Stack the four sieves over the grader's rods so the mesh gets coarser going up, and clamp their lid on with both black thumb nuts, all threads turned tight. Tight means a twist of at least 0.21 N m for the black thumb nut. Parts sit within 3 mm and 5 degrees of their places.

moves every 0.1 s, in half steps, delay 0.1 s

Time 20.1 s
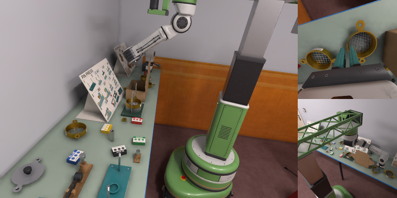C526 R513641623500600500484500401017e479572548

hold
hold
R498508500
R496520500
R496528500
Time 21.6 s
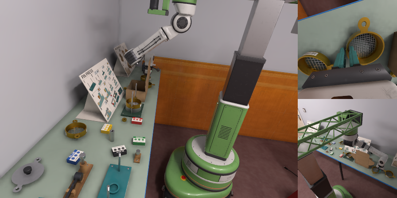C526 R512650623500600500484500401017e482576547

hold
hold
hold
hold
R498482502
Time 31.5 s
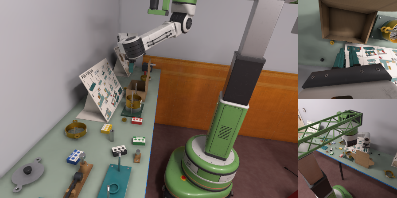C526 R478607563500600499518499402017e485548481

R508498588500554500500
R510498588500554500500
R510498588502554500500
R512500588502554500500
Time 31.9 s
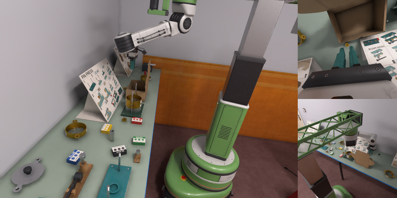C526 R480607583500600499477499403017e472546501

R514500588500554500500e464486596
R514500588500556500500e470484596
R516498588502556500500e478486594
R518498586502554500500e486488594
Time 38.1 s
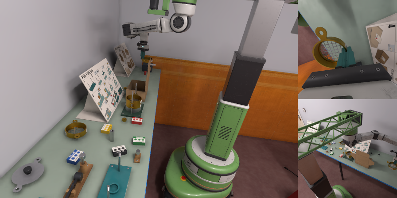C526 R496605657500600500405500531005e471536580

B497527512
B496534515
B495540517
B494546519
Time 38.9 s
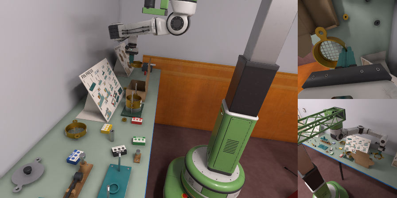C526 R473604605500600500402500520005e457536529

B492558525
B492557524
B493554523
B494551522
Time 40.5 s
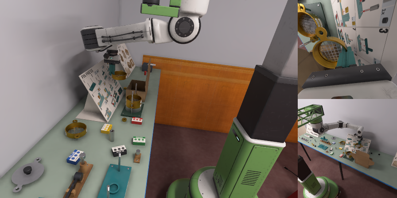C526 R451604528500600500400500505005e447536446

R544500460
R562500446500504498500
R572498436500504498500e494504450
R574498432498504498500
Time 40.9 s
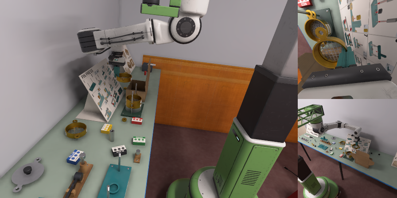C526 R462605518500600501400500507005e446538438

R570500436498504498500
R566504442500504498500
R548516458500504498500
R530530474
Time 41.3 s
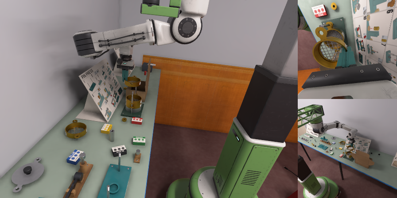C526 R476605505500600501400500510005e445540429

R514532488
R506528496
R500516500
R500504500
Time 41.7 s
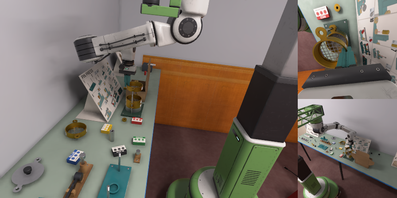C526 R478612503501600500401501510005e446544427

hold
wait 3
R500506500
R502512500e500498504
R502516500e500500504
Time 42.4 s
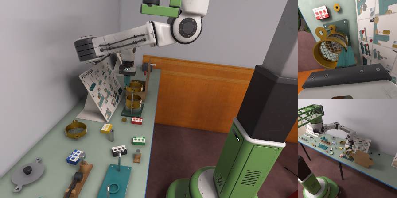C526 R478613503501600500401501510005e447545427

R502514500e502504502
R500514500500500500500e504510502
R500512500
hold
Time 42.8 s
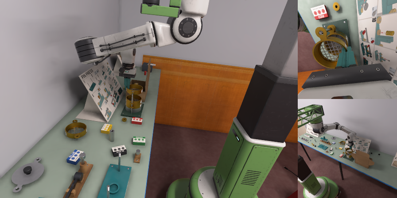C526 R479616503501600500401501510005e447545427

R500500500
hold
hold
R500516500
R500532500
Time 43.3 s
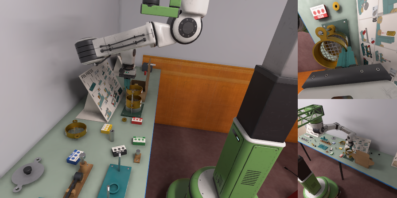C526 R478617503501600500401500510005e447546427

R502542500
R502540500
R500532500
R500520500
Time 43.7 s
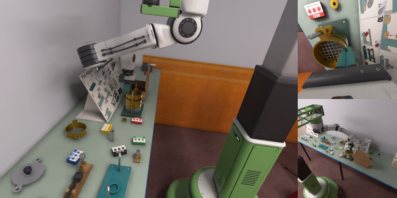C526 R479626503501600500401501510005e449551427

hold
hold
R500500500500500500512
hold
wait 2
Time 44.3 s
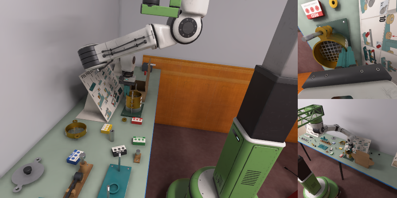C526 R479628503500600500401500510005e450552427

hold
hold
R502500500
hold
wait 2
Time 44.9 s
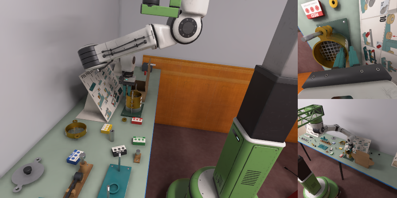C526 R479628503501600500401501510017e450552427

R500482500
R498462498
R492438488500498500500e486462488
R484420476500494500500e482450474
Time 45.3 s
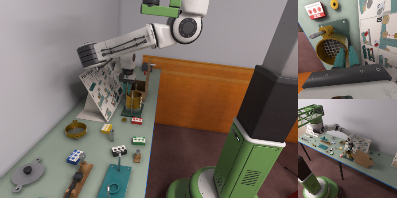C526 R478623503501600500401501510017e449551427

R472422456500490500500
R460438436500486500500
R450464422498484500500
R446484414498482500500
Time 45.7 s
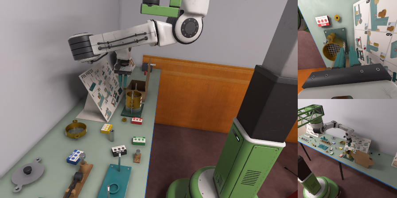C526 R471608492500600501400500502017e446541415

R446496412500480500500e522482396
R446498412500480500500
R444500412500482500500
R442500410498480500500
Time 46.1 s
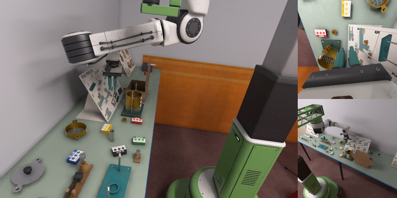C526 R459607473500600501401500488017e450537393

R444500410498480500500
R446502412500480500500e542482422
R444510412500480500500
R444520414500482500500
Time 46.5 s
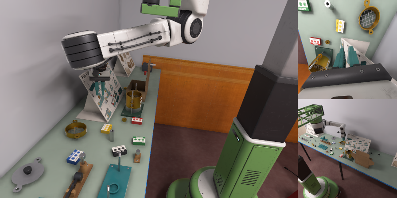C526 R447607453500600500404500473017e459534375

R452540424500484500500
R460560436498486500500
R470580454498490500500e522534488
R480594470500492502500e516542500
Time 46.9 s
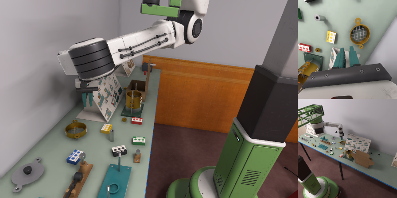C526 R437618438501600500408501462017e468537365

R490596484500496502500
R498588494
R500564500
R502540500
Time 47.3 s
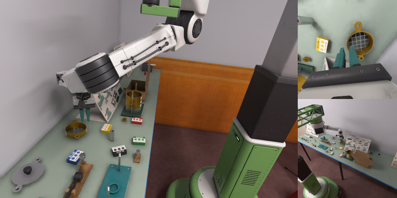C526 R435638435501600500408501460017e471547366

R500518500
hold
hold
hold
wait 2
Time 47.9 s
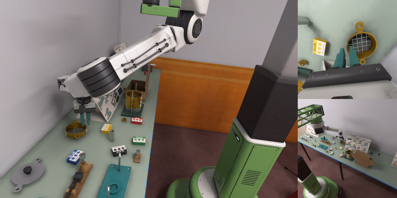C526 R435641435500600500408500460017e471551368

hold
hold
R500498498
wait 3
R500508506500498500500
R498520510
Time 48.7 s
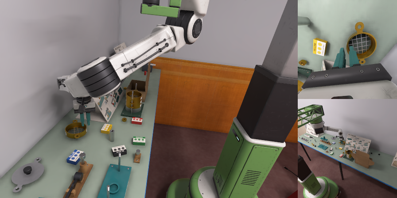C526 R435641435500600500408500460017e471550368

R496528510500498500500
R498532506
R500530502
R500522500
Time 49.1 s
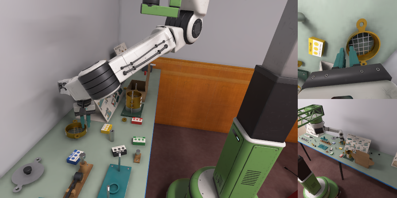C526 R434646437500600500409500458017e471554370

R500512500
hold
hold
R500498500500500500484
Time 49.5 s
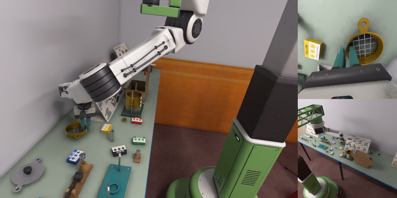C526 R434650437500600500409500458017e471556371

hold
hold
hold
hold
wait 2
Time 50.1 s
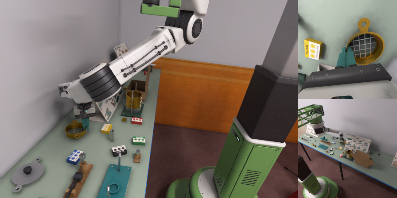C526 R434650437500600500409500458005e471556371

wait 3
R500482500e494484496
R500458500
R500426500
R500404500
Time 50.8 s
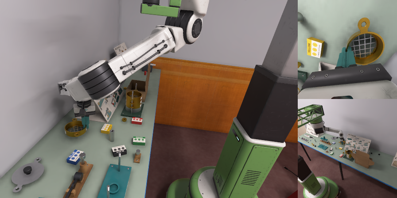C526 R434645437500600500409500458005e471553370

R500390500e490438476
R502388500e490438480
R510390502e494440480
R524398502500502500500e500442478
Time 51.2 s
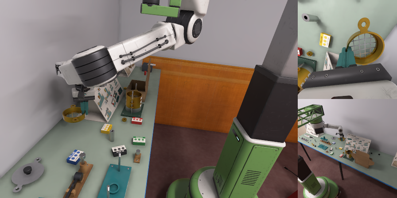C526 R434623437500600500409500458005e469541365

R552420502500508500500
R578444504500512500500
R598470510500516500500
R606490518500518498500e508498492
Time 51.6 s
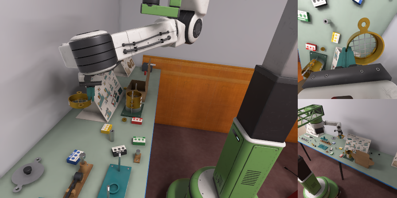C526 R445606437500600500407500463005e471531360

R602498536500518498500e488508514
R594498554500518500500e466516540
R582500574500518500500
R568500586500518500500
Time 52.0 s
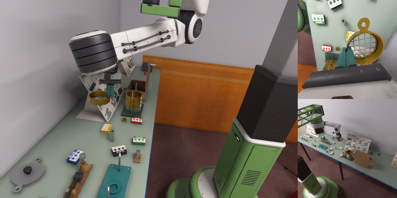C526 R467604444500600500403500476005e469533362

R560500594500518498500
R558498596500516500500
R558498596500516500500
R558498596502518500500e458528634
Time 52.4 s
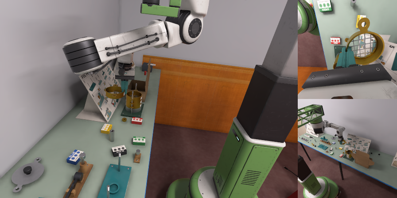C526 R480604464500600500401500488005e455541385

R558500596502516500500e468524638
R558498596500516500500e478522638
R556498594500516500500e492520634
R552500588502516500500e502514622
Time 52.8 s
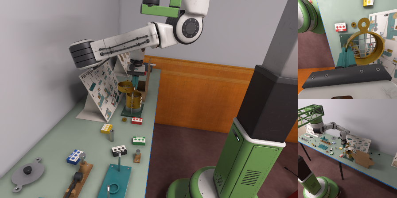C526 R493604484501600500400501501005e448547415

R542514568502512500500
R528526544502508500500
R514532522
R504530508
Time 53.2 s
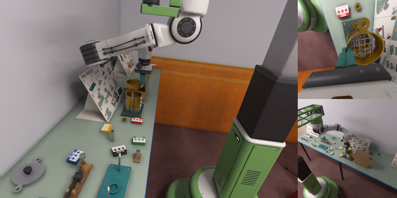C526 R502607499501600500401501510005e449550435

R500518500
hold
R500500500
hold
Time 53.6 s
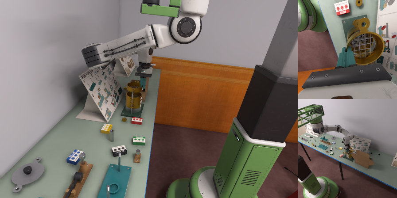C526 R503612500501600501401501511005e450553435

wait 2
R500504500500500502500
R500512500
R500516500
R500514500
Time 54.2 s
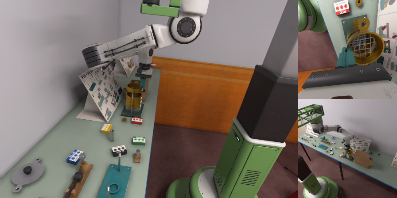C526 R503614500500600501401500511005e451553435

R500514500
R500512500
R500506500
hold
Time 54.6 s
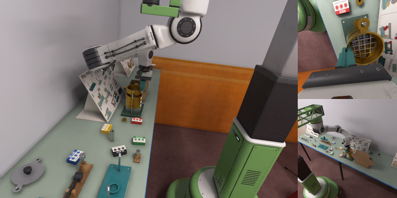C526 R503617500500600501401500511005e451555435

hold
R500510500
R500520500
R500520500
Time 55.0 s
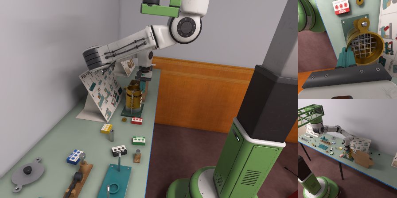C526 R503618500500600501401500511005e452555435

R500516498
hold
hold
hold
